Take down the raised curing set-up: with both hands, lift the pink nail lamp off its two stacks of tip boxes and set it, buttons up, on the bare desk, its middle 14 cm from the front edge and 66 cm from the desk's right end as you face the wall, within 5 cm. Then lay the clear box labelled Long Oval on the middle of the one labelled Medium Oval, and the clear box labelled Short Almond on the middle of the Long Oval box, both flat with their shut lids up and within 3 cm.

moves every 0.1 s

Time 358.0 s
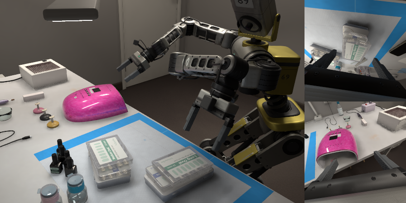C526 R465617561420553472463491592110e549575635 L533610418461588475553500415110e526581495

L498506499e502491503
L496511498e502494502
L495517497e500504502
L494522496
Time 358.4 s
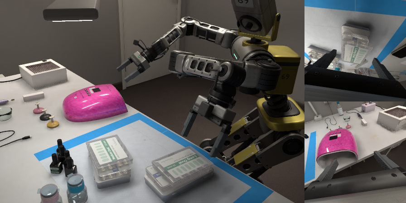C526 R465616561420553472463491592110e549575635 L531616417460588475553500415110e527579496

L493525495500500500500
L491524494
L490520494
L490514494
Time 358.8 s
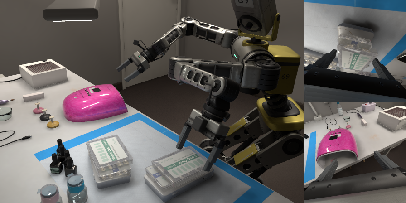C526 R465617561420553472463491592110e549575635 L527625415460588475553500415110e526585496

L492509495
L495505496
hold
hold
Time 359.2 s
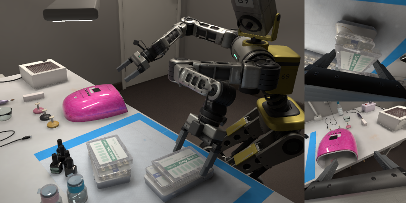C526 R465617561420553472463491592110e549575635 L525627413460588475553500415110e526587495

L500500500500500500497
hold
L500500500500500500497
hold
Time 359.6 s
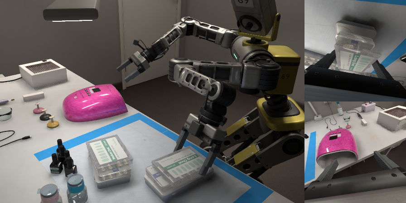C526 R465617561420553472463491592110e549575635 L525627413460588475553500415104e526587495

L500500500500500500497
hold
L500499500500500500497
L500497500
L500495500
L500488500
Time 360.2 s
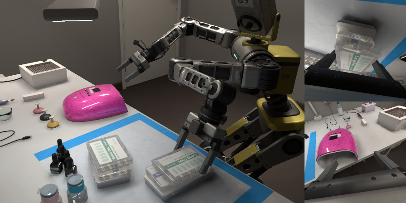C526 R465617561420553472463491592110e549575635 L525626413460588475553500415104e526586495

L500482500
L500478500
L500479500
L500485500
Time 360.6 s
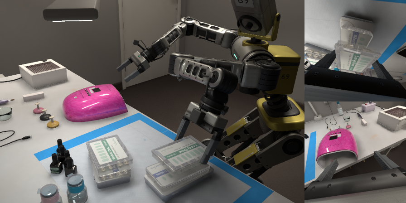C526 R465617561420553472463491592110e549575635 L525617413460588475553500415104e526581495

L500492500
hold
hold
hold
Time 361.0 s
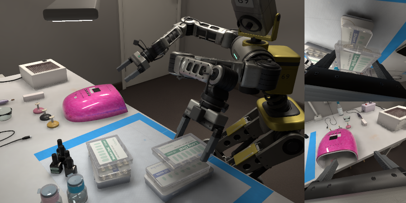C526 R465617561420553472463491592110e549575635 L525616413460588475553500415104e526580495

hold
L497499501
L493498502500501500500
L483497504500502500500
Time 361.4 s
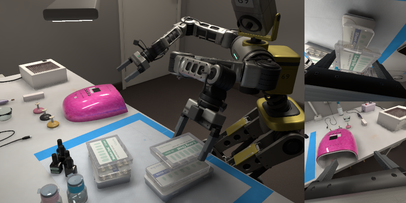C526 R465617561420553472463491592110e549575635 L523616414460588476553500415104e526580495

L473497507500502500500
L462498510500502500500
L454499512500503500500
L449500513500504500500
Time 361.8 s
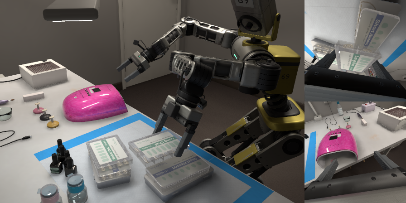C526 R465617561420553472463491592110e549575635 L506615418460589477549500413104e527581501

L448500514500504501500
L448501514500504501500
L448501514500504501500
L452502513500503500500
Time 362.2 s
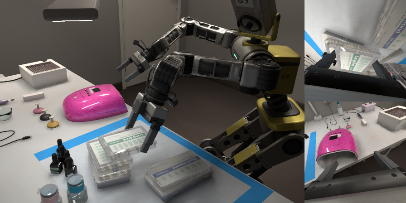C526 R465617561420553472463491592110e549575635 L487615424458589480545500411104e528582503

L458504511500503500500
L470507508
L481510504500501501500
L491511502
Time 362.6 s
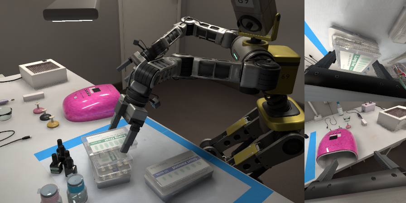C526 R465617561420553472463491592110e549575635 L473619428458589481542500409104e527584502

L497510500
L500506500
L500503500
hold
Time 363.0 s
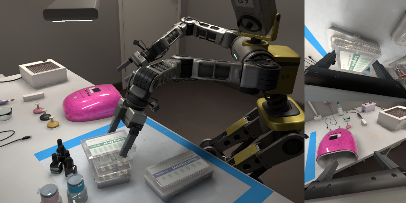C526 R465617561420553472463491592110e549575635 L472621428458588481542501409104e527585502

hold
L501500500
hold
L500500500500500500506
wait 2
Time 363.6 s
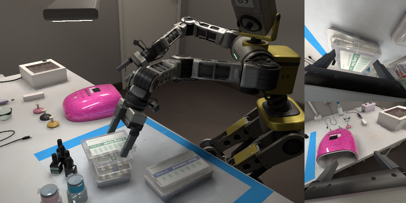C526 R465617561420553472463491592110e549575635 L472621428458588481542501409110e527586502

hold
hold
L501498500
L502495501
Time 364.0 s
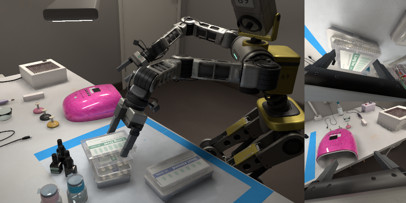C526 R465617561420553472463491592110e549575635 L473621428458589481542501409110e527585502

L505487502
L509480503
L516477503
L524479502e503492508
